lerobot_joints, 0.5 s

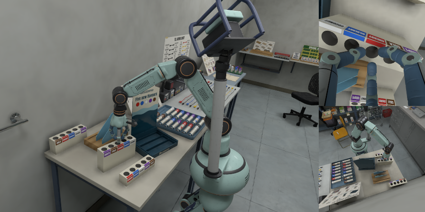R joints -39 26 92 -7 57 -25, 402 320 160, 0 -2 -100, 38 92 -2, 25, tips 0 -21 146, 18 11 147, -18 10 147. Torso joints 278. Base. Camera -245 1163 853, 41 -81 -41, -86 -49 11
{"j1.pos": -38.8, "j2.pos": 25.7, "j3.pos": 92.1, "j4.pos": -7.0, "j5.pos": 57.2, "j6.pos": -25.3, "grip.pos": 18, "thumb_x.pos": 0.0, "thumb_y.pos": -20.7, "thumb_z.pos": 146.5, "index_x.pos": 17.8, "index_y.pos": 10.5, "index_z.pos": 146.6, "middle_x.pos": -17.8, "middle_y.pos": 10.4, "middle_z.pos": 146.9, "t1.pos": 278.0, "forward.pos": 0.0, "left.pos": 0.0, "turn_left.pos": 0.0}

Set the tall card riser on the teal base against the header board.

{"j1.pos": -42.9, "j2.pos": 21.4, "j3.pos": 99.7, "j4.pos": -15.0, "j5.pos": 50.3, "j6.pos": 5.2, "grip.pos": 18, "thumb_x.pos": 0.0, "thumb_y.pos": -20.9, "thumb_z.pos": 147.2, "index_x.pos": 18.0, "index_y.pos": 10.9, "index_z.pos": 146.7, "middle_x.pos": -18.1, "middle_y.pos": 10.6, "middle_z.pos": 147.0, "t1.pos": 278.1, "forward.pos": 0.0, "left.pos": 0.0, "turn_left.pos": 0.0}
